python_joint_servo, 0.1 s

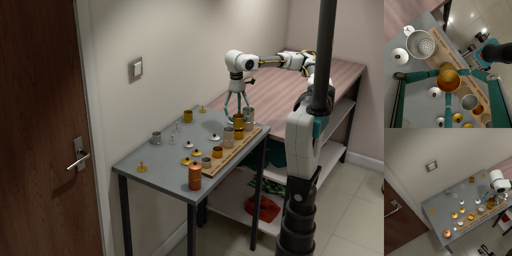R joints 89 70 -75 131 102 -102 -47, 425 -293 120, -11 1 -99, -33 94 5, 48, tips 0 -29 198, 26 16 199, -26 16 199. Torso joints 324. Base. Camera -365 1523 1223, 43 -75 -51, -87 -50 0
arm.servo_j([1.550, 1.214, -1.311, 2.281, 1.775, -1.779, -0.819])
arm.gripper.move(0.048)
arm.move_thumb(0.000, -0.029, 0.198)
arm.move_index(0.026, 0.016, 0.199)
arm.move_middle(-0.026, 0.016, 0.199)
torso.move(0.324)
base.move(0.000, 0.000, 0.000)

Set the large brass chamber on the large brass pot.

arm.servo_j([1.538, 1.215, -1.318, 2.282, 1.760, -1.769, -0.822])
arm.gripper.move(0.033)
arm.move_thumb(0.000, -0.002, 0.190)
arm.move_index(-0.011, -0.007, 0.183)
arm.move_middle(0.011, -0.006, 0.184)
